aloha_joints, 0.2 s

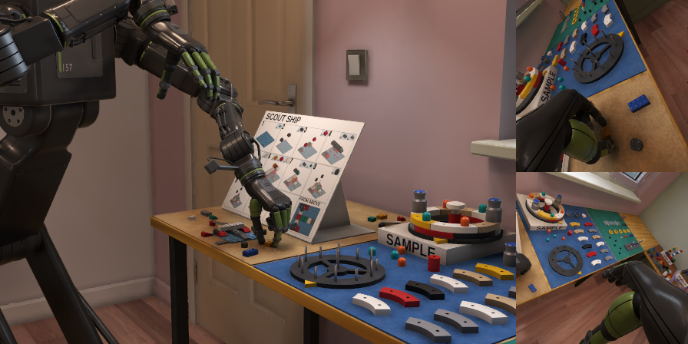R joints 74 43 -57 117 -125 99 -120, 492 -166 347, 0 0 -100, 100 0 0, 96, tips 15 -12 123, 21 106 124, 4 106 125, -13 107 122, -28 104 102. L joints 58 19 -89 71 31 -46 57, 567 38 15, 1 0 -100, -96 29 -1, 12, tips 15 -27 124, 15 -65 125, 6 -44 75, -10 -40 66, -21 -39 59. Torso joints 469. Base. Camera 1139 -1251 416, -41 89 -17, 91 42 -1
[1.012, 0.326, -1.559, 1.237, 0.536, -0.804, 0.995, 0.13, 0.015, -0.027, 0.124, 0.015, -0.065, 0.125, 0.006, -0.044, 0.075, -0.010, -0.040, 0.066, -0.021, -0.039, 0.059, 1.300, 0.754, -0.991, 2.042, -2.186, 1.725, -2.097, 1.00, 0.015, -0.012, 0.123, 0.021, 0.106, 0.124, 0.004, 0.106, 0.125, -0.013, 0.107, 0.122, -0.028, 0.104, 0.102, 0.469, 0.000, 0.000, 0.000]

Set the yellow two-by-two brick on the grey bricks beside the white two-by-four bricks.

[1.007, 0.323, -1.560, 1.229, 0.534, -0.800, 0.995, 0.11, 0.015, -0.031, 0.124, 0.015, -0.063, 0.125, 0.006, -0.044, 0.074, -0.010, -0.040, 0.066, -0.021, -0.039, 0.059, 1.300, 0.753, -0.992, 2.039, -2.187, 1.723, -2.099, 1.00, 0.015, -0.012, 0.123, 0.021, 0.106, 0.124, 0.004, 0.106, 0.125, -0.013, 0.107, 0.122, -0.028, 0.104, 0.102, 0.469, 0.000, 0.000, 0.000]
